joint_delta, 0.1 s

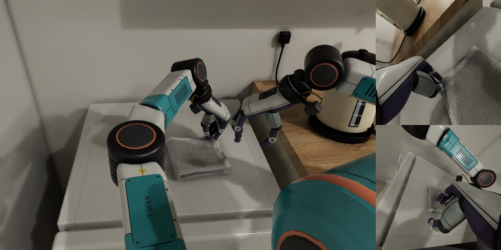R joints 109 36 -83 100 102 -64 -1, 534 1 157, 0 0 -100, 39 92 0, 50, tips 15 15 122, 21 80 123, 4 80 123, -13 80 120, -28 82 106. L joints 102 15 -92 44 114 -73 -62, 704 61 40, 7 16 -98, -8 98 16, 1, tips 16 -41 123, 21 -62 123, 4 -51 125, -12 -49 119, -28 -51 106. Torso joints 275. Camera -15 226 603, 80 -11 -58, -11 -99 3

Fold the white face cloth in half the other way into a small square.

R500500500500500500500501t500500500i500500500m500500500r500500500l500501500 L522451473457469459513499t502474487i500510497m501510494r500498500l500498500
